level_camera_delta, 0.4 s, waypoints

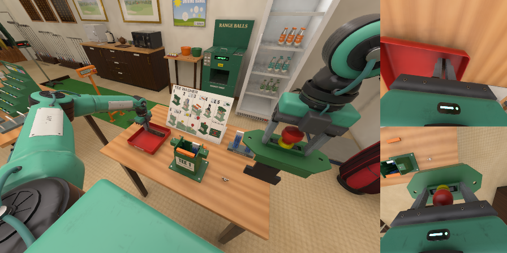R 239 245 206, 0 100 0, 90 0 -43, 80. L -304 607 655, 1 100 -1, 44 0 90, 9. Base. Head 26 42. Camera 639, 0 67 74, 100 0 0

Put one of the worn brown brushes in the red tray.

R500498500500500500490 L499502499501500502525 B500500500
